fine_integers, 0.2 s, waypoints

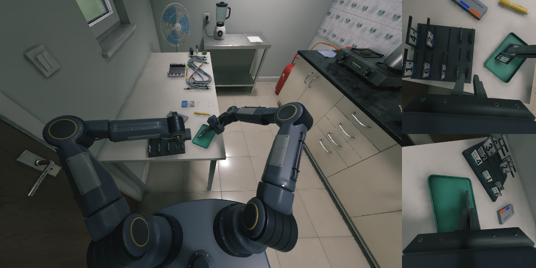R 581 -90 32, 7 72 -69, 50 58 65, 4. L 480 52 105, 37 1 -93, 3 -100 0, 20. Camera 48 -9 702, 61 -7 -79, -11 -99 0
58118,-8996,3231,-7590,-26642,-11606,419,47994,5187,10476,-30795,-458,-5969,2004

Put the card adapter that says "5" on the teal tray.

58117,-9008,3237,-7578,-26653,-11618,2219,47991,5178,10474,-30794,-456,-5967,2004
